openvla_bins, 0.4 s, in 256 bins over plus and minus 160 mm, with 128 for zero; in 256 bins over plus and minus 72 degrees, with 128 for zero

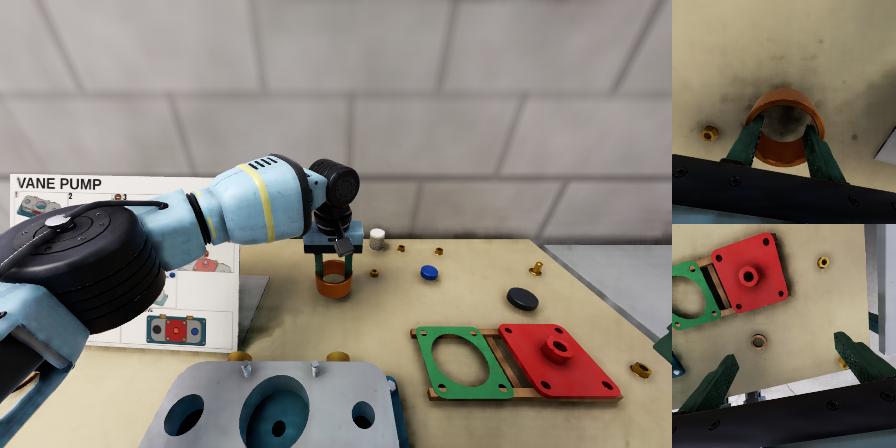R 390 123 230, 1 86 51, 100 2 -5, 110. L -4 108 517, 1 85 52, -100 0 1, 46. Base. Camera 408, 0 -86 -51

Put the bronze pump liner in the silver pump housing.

128 128 128 128 128 128 255 112 122 53 128 128 128 127 128 128 128
